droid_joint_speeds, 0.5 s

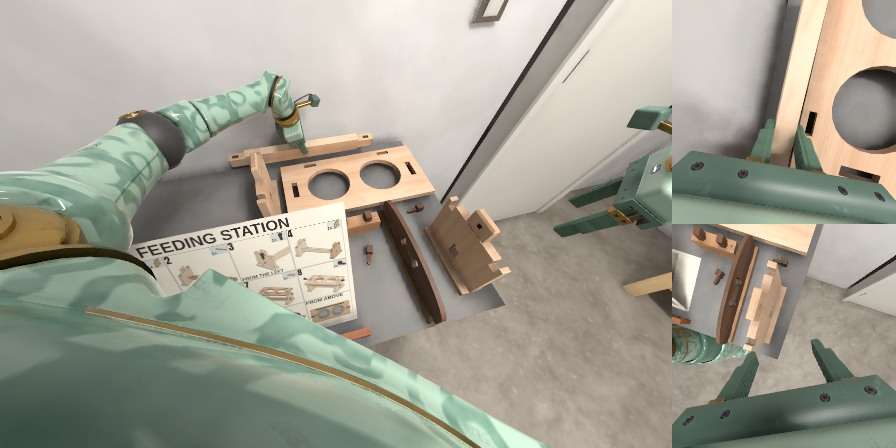R joints 80 54 -63 103 -126 110 -60, 495 -242 261, 10 26 -96, 95 -32 1, 74. L joints 69 45 -67 62 -130 77 -60, 626 388 93, 31 -7 -95, -76 -62 -21, 26. Torso joints 352. Base. Camera 124 30 574, 48 23 -84, 43 -90 0

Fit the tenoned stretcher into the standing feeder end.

[0.00, 0.00, 0.00, 0.00, 0.00, 0.00, 0.00, 0.33, 0.20, 0.23, -0.04, 0.39, -0.02, 0.31, 0.06, 1.00, 0.000, 0.000, 0.000, 0.000]
